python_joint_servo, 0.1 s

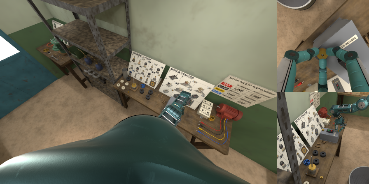R joints 34 38 36 -18 -108 -28, 418 -267 98, 4 -1 -100, 99 -11 4, 18, tips 0 -18 151, 14 8 151, -15 8 152. Torso joints 827. Base. Camera 99 11 926, 51 9 -86, 17 -99 0
arm.servo_j([0.600, 0.668, 0.634, -0.309, -1.883, -0.492])
arm.gripper.move(0.018)
arm.move_thumb(0.000, -0.018, 0.151)
arm.move_index(0.014, 0.008, 0.151)
arm.move_middle(-0.015, 0.008, 0.152)
torso.move(0.827)
base.move(0.000, 0.000, 0.000)

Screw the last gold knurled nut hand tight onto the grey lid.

arm.servo_j([0.665, 0.694, 0.591, -0.026, -1.930, -0.049])
arm.gripper.move(0.003)
arm.move_thumb(0.000, 0.007, 0.137)
arm.move_index(-0.015, -0.009, 0.129)
arm.move_middle(0.017, -0.011, 0.127)
